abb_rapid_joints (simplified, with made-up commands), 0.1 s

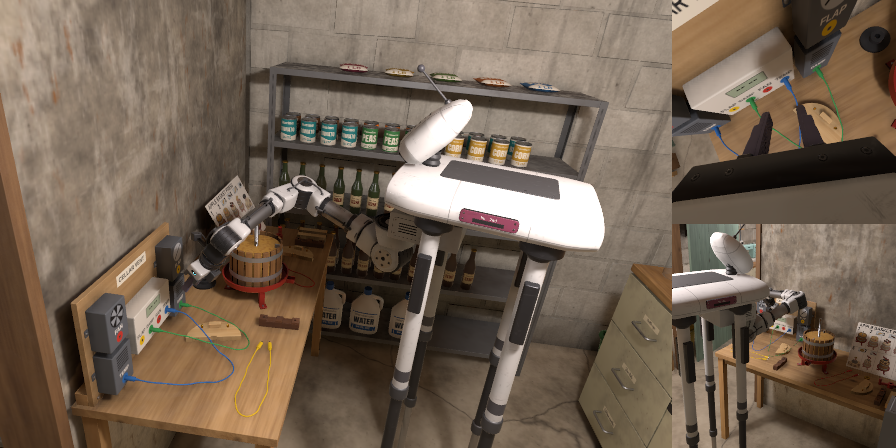R joints 12 109 -95 102 72 -82 -86, 759 314 238, 58 -1 -82, -2 -100 0, 35. Torso joints 633. Base. Camera -39 1241 993, 33 -85 -41, -92 -39 9
MoveAbsJ [12.2,108.7,-95.4,102.0,71.9,-82.0,-85.7], v10, fine, tool0;
g_MoveTo 34.6;
Set_torso [633.5];
Set_base [0.0,0.0,0.0];

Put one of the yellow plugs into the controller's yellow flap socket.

MoveAbsJ [13.5,108.6,-90.2,104.3,76.2,-91.2,-77.7], v300, fine, tool0;
Set_base [0.2,0.1,0.0];
